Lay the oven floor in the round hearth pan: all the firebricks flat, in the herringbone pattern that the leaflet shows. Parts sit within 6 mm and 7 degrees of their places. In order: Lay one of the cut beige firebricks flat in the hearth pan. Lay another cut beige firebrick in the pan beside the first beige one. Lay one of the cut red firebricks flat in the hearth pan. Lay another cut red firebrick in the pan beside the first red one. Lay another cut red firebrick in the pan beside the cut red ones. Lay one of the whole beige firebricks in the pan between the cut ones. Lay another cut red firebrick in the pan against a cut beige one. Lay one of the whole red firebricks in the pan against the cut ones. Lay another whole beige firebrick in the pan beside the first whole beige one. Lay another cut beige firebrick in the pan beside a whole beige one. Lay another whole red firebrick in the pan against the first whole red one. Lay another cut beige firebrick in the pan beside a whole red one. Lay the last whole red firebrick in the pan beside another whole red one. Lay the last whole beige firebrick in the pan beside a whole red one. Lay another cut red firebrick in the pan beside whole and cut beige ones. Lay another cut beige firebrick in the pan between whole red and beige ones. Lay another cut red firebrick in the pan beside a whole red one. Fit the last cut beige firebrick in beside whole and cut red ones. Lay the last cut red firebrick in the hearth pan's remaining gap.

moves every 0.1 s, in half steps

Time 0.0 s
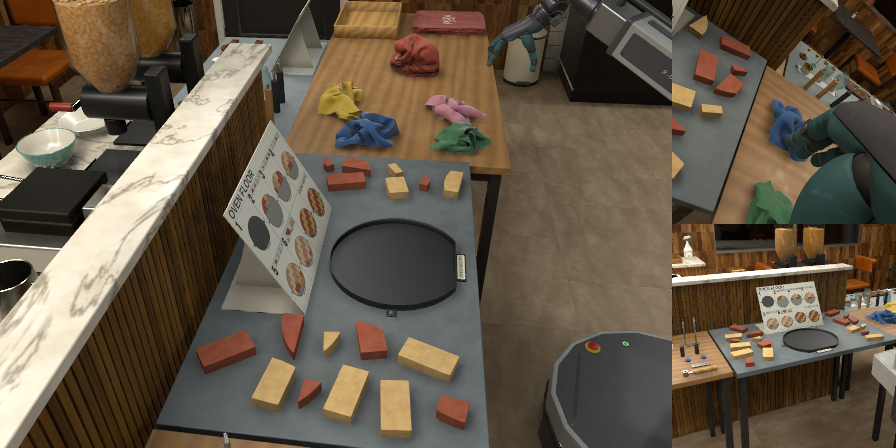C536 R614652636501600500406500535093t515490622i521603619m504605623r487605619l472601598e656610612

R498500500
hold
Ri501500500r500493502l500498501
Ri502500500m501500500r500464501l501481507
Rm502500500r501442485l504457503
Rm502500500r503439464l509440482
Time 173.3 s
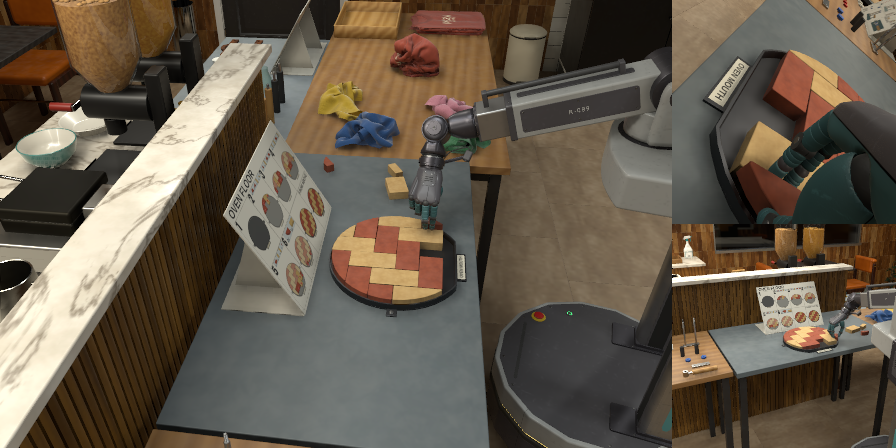C536 R556724557500600500474500404022t515528622i523564623m506566623r492528564l483531556e583667583

Rt500499500i500501500r499500500l500500499
Rr500500499l499500500
Rt500499500i500501500m500501500r500500499l500500501
Ri500502500l500500501
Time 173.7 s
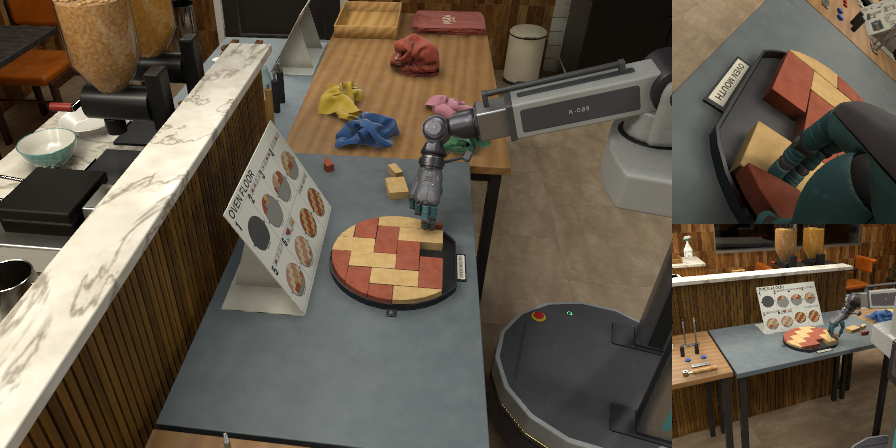C536 R556724557500600500474500404026t515526622i523566623m507568623r492528564l482531556e583667583

Rt500497500i500504500m500503500
Rt500498500m500504500r500501504l500501504
Ri501503500r500501506l500501506
Rl500501510
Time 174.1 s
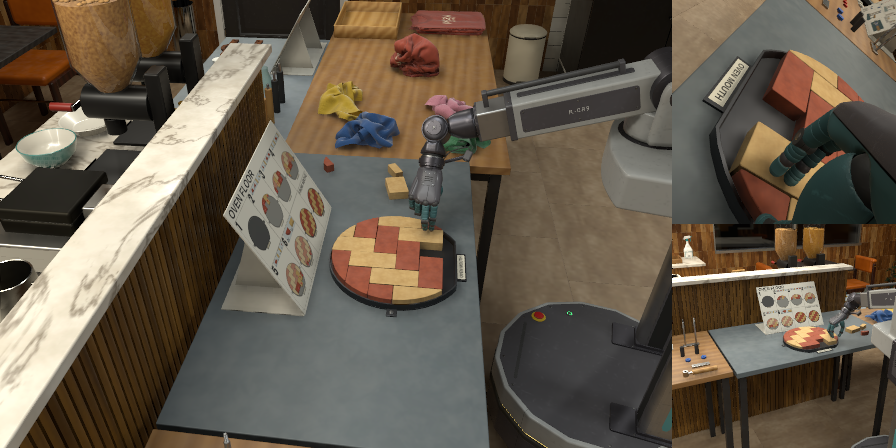C536 R556724557500600500474500404031t515524622i523569623m507571623r492529566l482531558e583667583

Rt500498500i500504500m500502499r500502508l500500506
R500498502t500497500i500504500m500503499l501500506
R500488502m500502500r499502505l500500505
R498474504500502500500r499501503l500501505
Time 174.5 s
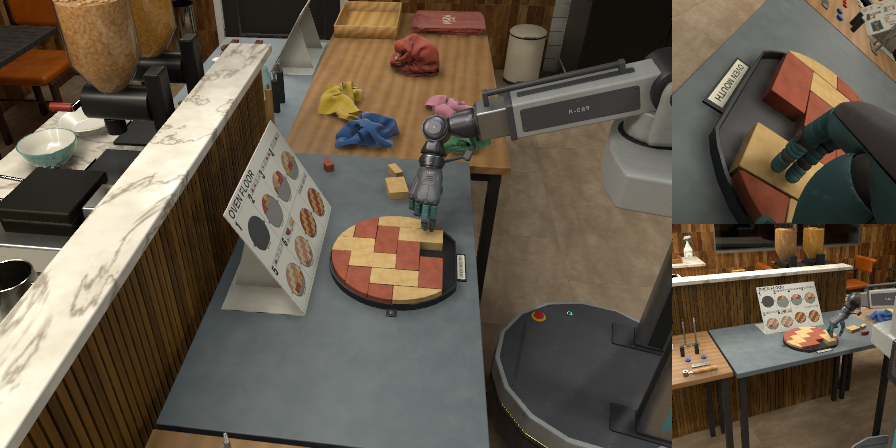C536 R556723557500600500474500404037t514522622i524574623m507574623r492531576l482531567e584666583

R493466524500514500500t501497500i500503500m500503500l500501502
R483468555500536500500t501494500i500506500m500506500r500500501l500501502
R474478587500556500500t500491500i500509500m500509500
R466492606500570500500t500489500i500511500m500510500
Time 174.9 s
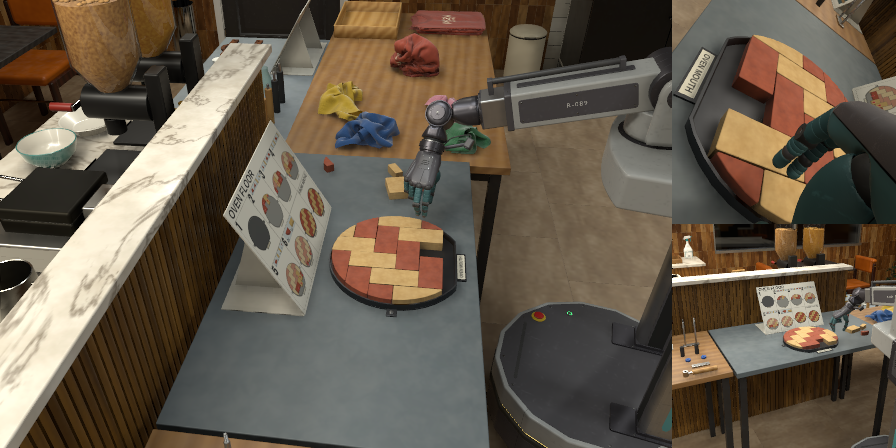C536 R553717568500600500451500413049t515516622i524580623m507580623r491531578l482532570e587661589

R462500616500578500500t500491500m500508500
R462500620500580500500
R464502618502578500500
R464508614502576500500i500501500
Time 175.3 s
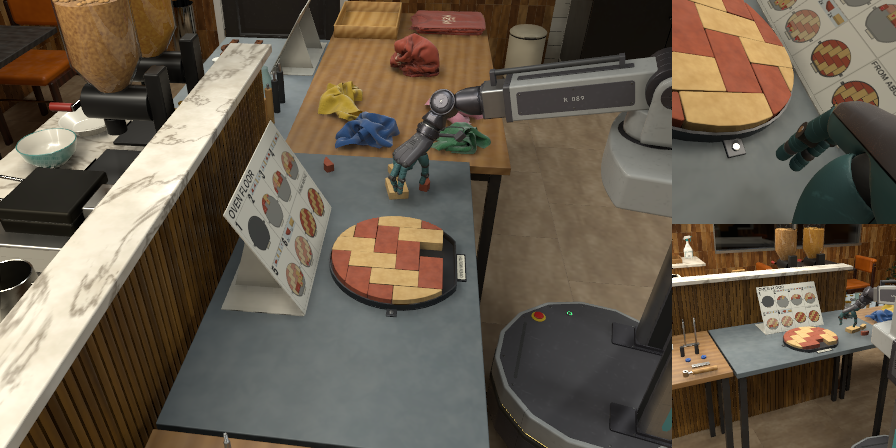C536 R545717592501600499412500453065t515507622i524587623m507588623r491531579l482532570e590660602

R469514599502566500500
R476518577502552500500
R483516549502532502500
R493510522502514502500
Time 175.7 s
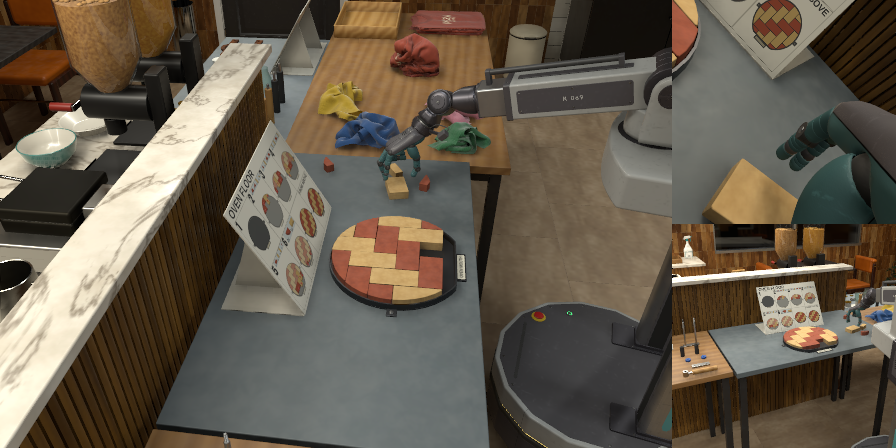C536 R540719609500600499401500489066t515507622i524588623m507588623r491531579l482532570e589663607

hold
hold
R498500502502500500500
hold
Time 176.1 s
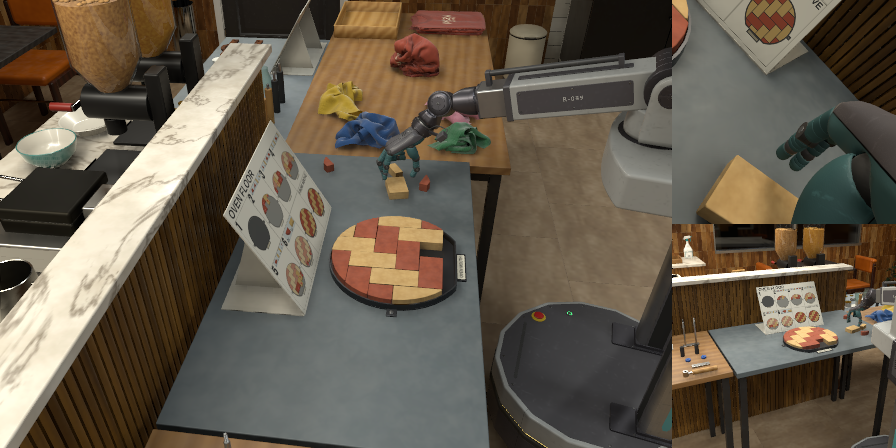C536 R540720609500600500400500491066t515507622i524588623m507588623r491531579l482532570e590663607

hold
R496518500500498500500
R494534500500496500500
R496540500
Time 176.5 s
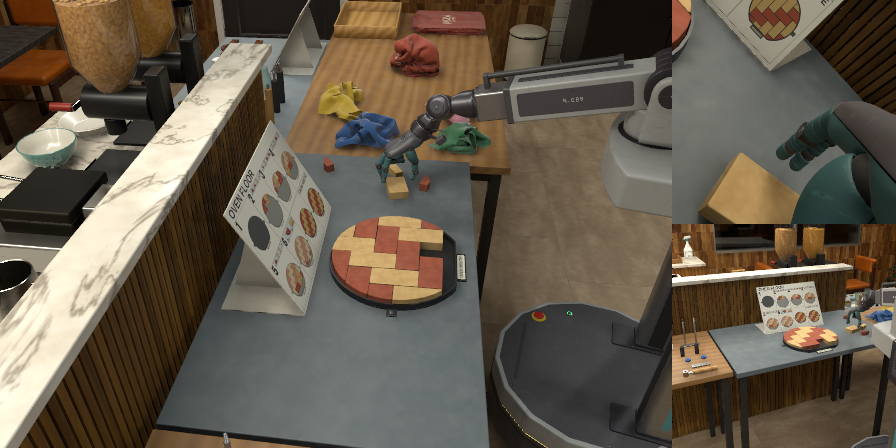C536 R539723609500600500401500490066t515507622i524588623m507588623r491531579l482532570e589666607

R498534500t500502500i500497500m500498500
R500522502t500505500i500493500m500495500
R500512502t500508500i500490500m500491500
R500506502t500510500i500489500m500490500
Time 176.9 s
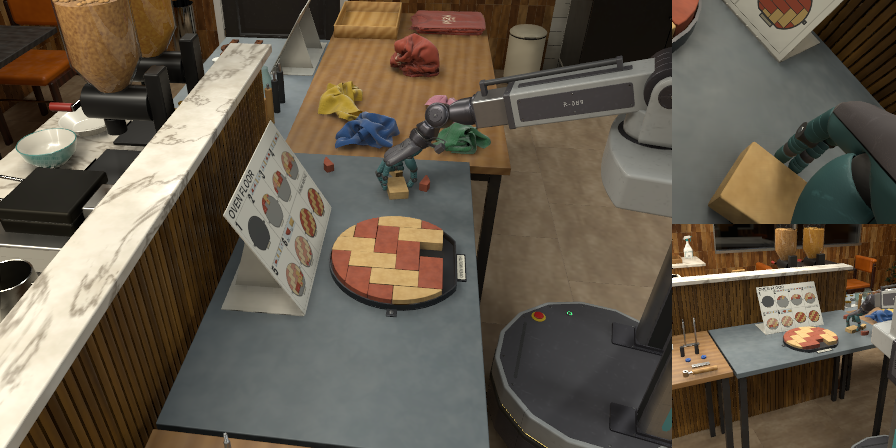C536 R539729609500600500401500489056t515511622i524582623m507583623r491531579l482532570e588671607

Rt500509500i500494500m500495500
Rt500499500i500497500m500498500r500500499
Rt501509499i499493500m499494499r500499496l501500498
Rt501519496i499488499m499489497l502499496
R500500500t502523495i499487499m499488497r500499496
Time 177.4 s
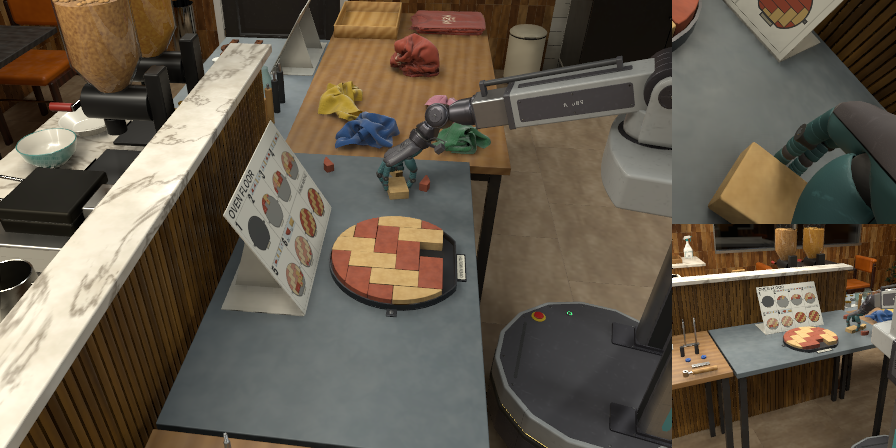C536 R539729609500600500401500489050t515514622i524579623m506579623r491531576l482532568e588671607

R500496500t502525494i499484498m500486496r500499496l502499496
R500480502m500486497r500499496l501499496
R500462498500498500500r500499496l501499496
R505446480500490500500r500499496l501500496
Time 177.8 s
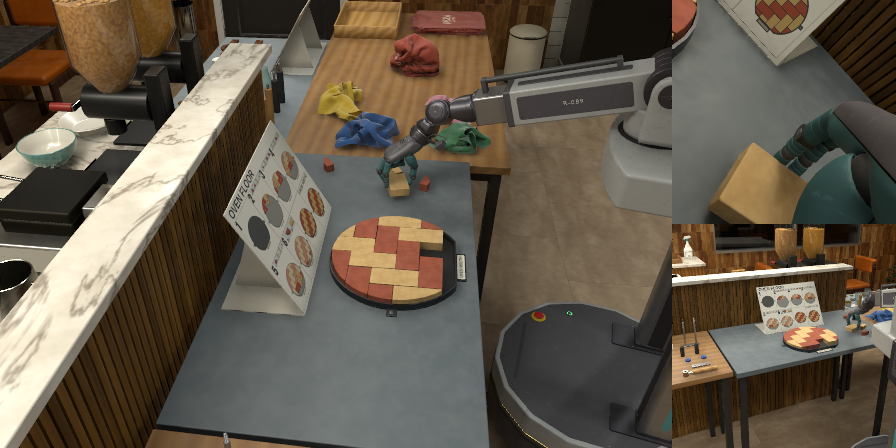C536 R539726609500600500401500489049t515514622i524578623m507578623r491530573l483530563e589668607

R510438456500478500500i498486498r500499496l501500497
R518458421500460500500r500499496l501500497
R526484393500446500500r500499496l500500498
R528498381498440500500r500500496
